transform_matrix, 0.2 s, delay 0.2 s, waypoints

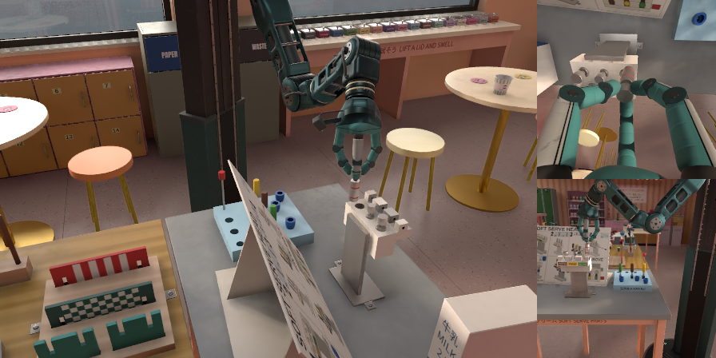R 500 -301 288, 8 -6 -100, -35 93 -9, 15, tips 0 -17 151, 12 7 152, -14 8 152. Base. Camera 750 -1090 750, -44 74 -52, 86 51 0
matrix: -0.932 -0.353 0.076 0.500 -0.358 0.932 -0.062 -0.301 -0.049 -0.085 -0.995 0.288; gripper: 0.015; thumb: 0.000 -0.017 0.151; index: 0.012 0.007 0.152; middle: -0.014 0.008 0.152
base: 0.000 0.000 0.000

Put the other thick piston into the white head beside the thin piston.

matrix: -0.919 -0.385 0.084 0.519 -0.390 0.919 -0.054 -0.296 -0.057 -0.082 -0.995 0.283; gripper: 0.001; thumb: 0.000 0.005 0.140; index: -0.013 -0.009 0.133; middle: 0.012 -0.009 0.133
base: 0.001 0.000 0.000
